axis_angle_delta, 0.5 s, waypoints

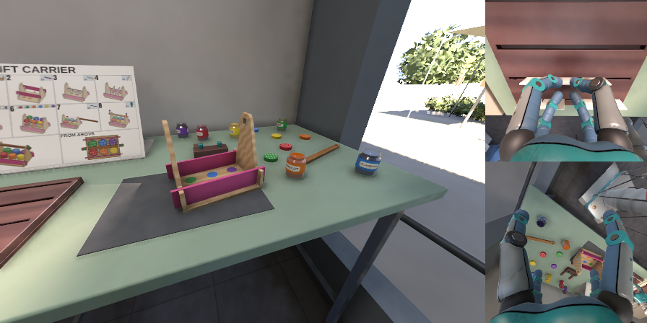R 364 -318 317, 0 0 -100, 0 100 0, 126, tips 0 -73 123, 72 0 123, 0 72 123, -72 0 123. L 380 420 42, -1 1 -100, 82 -58 -1, 20, tips 0 17 123, 16 0 123, 0 -16 123, -16 0 123. Base. Head -8 27. Camera 168 -12 199, 88 -12 -46, -14 -99 0

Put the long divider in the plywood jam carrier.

right position: 0.0 0.0 0.0
left position: 0.0 0.1 -2.2; rotation: 0.61 0.27 0.75 0.2; gripper: 0.9; thumb: 0.0 -0.5 0.0; index: -0.6 0.0 0.0; middle: 0.0 0.6 0.0; ring: 0.6 0.0 0.0
base: 0.0 0.0 0.0
